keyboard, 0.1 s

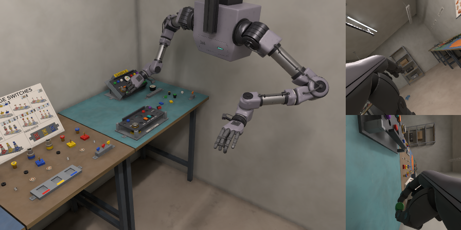R -289 890 1879, -74 68 1, -14 -14 -98, 5, tips 14 32 124, 22 60 125, 5 45 63, -12 43 56, -28 40 50. L 210 754 1054, -33 77 -55, 39 64 66, 96, tips 15 12 123, 26 -105 124, 5 -106 125, -16 -106 122, -40 -102 103. Base. Camera 981, 1 49 87, 100 -1 0

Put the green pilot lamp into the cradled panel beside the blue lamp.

R> a7 r4 s20 k1 q1 l2 x5
